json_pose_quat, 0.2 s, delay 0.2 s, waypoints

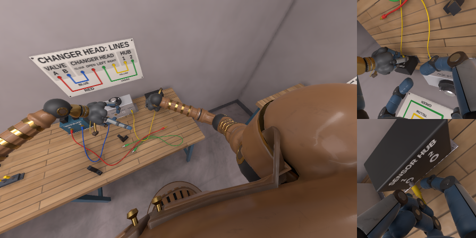R 813 -141 56, 63 0 -78, -78 0 -63, 0, tips 0 28 137, 24 0 179, 0 -23 92, -25 0 179. L 677 115 213, 26 -56 -79, -33 71 -62, 25, tips 0 22 163, 146 0 158, 0 -23 163, -145 0 159. Base. Camera 103 -31 808, 52 -26 -81, -44 -90 0
{"right": {"position": [0.813, -0.141, 0.056], "rotation": [0.234, -0.668, 0.666, -0.237], "gripper": 0.000, "thumb": [0.000, 0.028, 0.137], "index": [0.024, 0.000, 0.179], "middle": [0.000, -0.023, 0.092], "ring": [-0.025, 0.000, 0.179]}, "left": {"position": [0.677, 0.115, 0.213], "rotation": [0.070, -0.203, 0.923, -0.319], "gripper": 0.025, "thumb": [0.000, 0.022, 0.163], "index": [0.146, 0.000, 0.158], "middle": [0.000, -0.023, 0.163], "ring": [-0.145, 0.000, 0.159]}, "base": [0.000, 0.000, 0.000]}

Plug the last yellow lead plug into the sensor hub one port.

{"right": {"position": [0.795, -0.140, 0.052], "rotation": [0.251, -0.662, 0.659, -0.254], "thumb": [0.000, 0.034, 0.122], "middle": [0.000, -0.022, 0.103]}, "left": {"position": [0.677, 0.116, 0.213], "thumb": [0.000, 0.023, 0.162], "index": [0.145, 0.000, 0.158], "ring": [-0.146, 0.000, 0.158]}}
